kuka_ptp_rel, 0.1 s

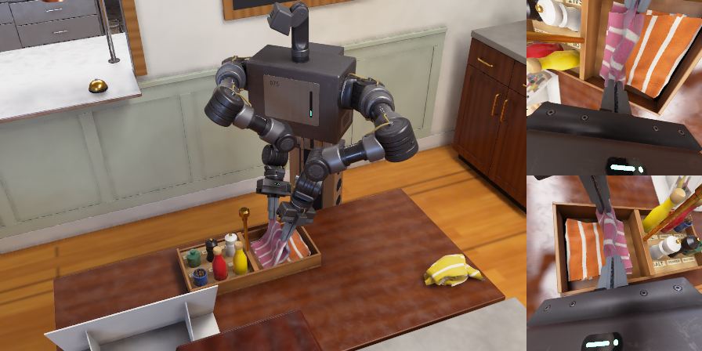R joints 102 -20 -121 117 -76 -47 -2, 457 75 112, 67 26 -69, 66 -64 40, 2. L joints 102 33 -117 115 -47 -13 33, 536 157 112, 29 -28 -91, -66 64 -41, 3. Torso joints 767. Base. Camera 1712 731 1272, -72 -39 -57, -45 89 -4

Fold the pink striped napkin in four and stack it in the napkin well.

R: PTP_REL {A1 -0.81, A2 -0.80, A3 -0.35, A4 -0.66, A5 -0.15, A6 0.00, A7 0.37}
R: GRIP(3.6)
L: PTP_REL {A1 -0.73, A2 0.44, A3 -0.26, A4 0.30, A5 0.29, A6 -0.66, A7 -0.46}
L: GRIP(3.8)
